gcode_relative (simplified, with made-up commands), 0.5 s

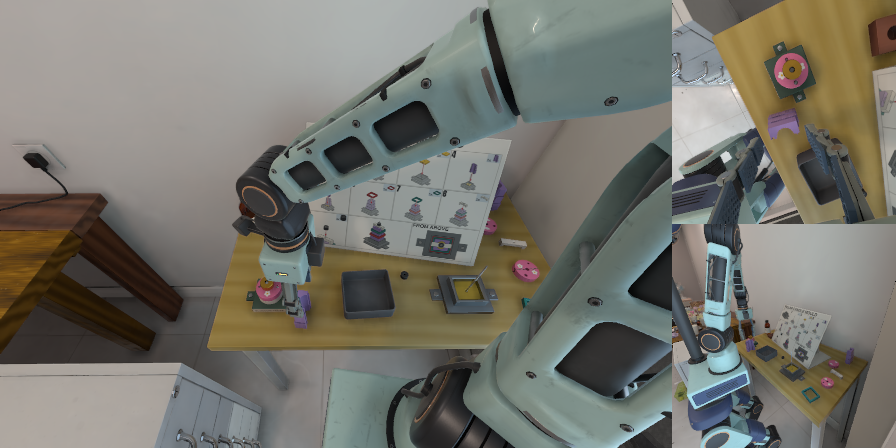R 221 247 128, -1 0 -100, 100 0 -1, 64. Base. Camera -4 146 621, 63 8 -77, 13 -99 0

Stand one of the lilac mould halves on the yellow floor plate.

G91 G1 X-0.9 Y2.2 Z-6.7 A0.0 B0.0 C0.8 S63.8
